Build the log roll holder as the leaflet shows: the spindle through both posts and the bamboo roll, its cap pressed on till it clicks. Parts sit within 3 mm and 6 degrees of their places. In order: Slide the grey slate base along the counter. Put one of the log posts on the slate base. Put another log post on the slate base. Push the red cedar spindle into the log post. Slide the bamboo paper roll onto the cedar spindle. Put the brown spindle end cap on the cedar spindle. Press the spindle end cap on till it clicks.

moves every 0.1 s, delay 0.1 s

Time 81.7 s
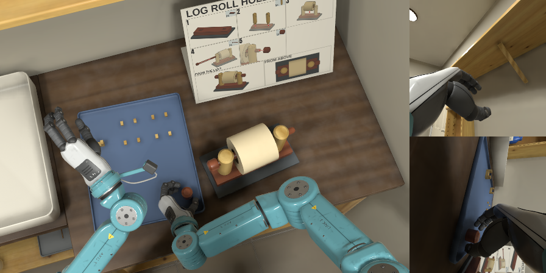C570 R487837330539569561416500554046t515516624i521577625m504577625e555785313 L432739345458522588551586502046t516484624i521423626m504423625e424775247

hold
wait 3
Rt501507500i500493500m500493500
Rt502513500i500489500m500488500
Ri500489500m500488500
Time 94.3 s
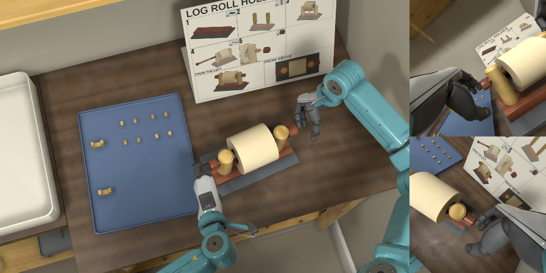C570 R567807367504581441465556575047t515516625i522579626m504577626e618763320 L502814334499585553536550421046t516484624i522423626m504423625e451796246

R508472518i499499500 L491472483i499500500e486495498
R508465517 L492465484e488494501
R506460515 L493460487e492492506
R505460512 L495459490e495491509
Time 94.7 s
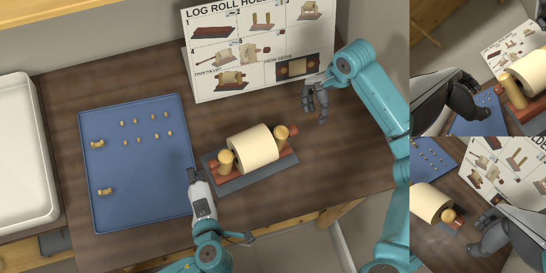C570 R570793374504581441465556575047t515516625i521578626m504577626e614757325 L498800327499585553536550421046t516484624i521423626m504423625e446793247

R504466508 L496465492e498492510
R503474505 L497474494e499493508
R501486503 L499486497
hold
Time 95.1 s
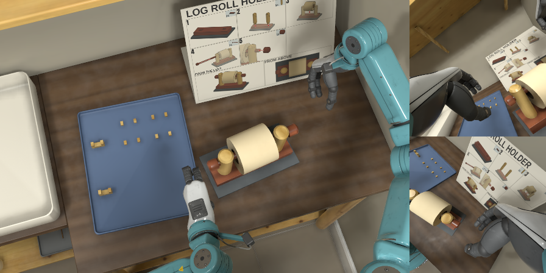C570 R571782377504581442465556575047t515516625i521578626m504577626e612753327 L497789324499585553536550421046t516484624i521423626m504423625e445790250

hold
R500500500
hold
hold
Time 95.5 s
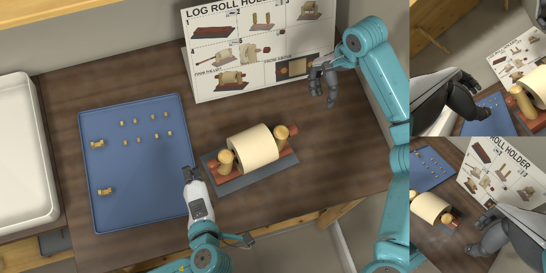C570 R571781377504581441465556575047t515516625i521578626m504577626e611752328 L497789324498585553536550421046t516484624i521423626m504423625e446790250

hold
hold
hold
hold
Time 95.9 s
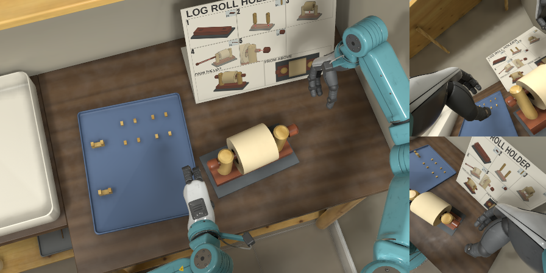C570 R571781377504581442465556575047t515516625i521578626m504577626e611752328 L497789324498585553536550421046t516484624i521423626m504423625e446790250

done
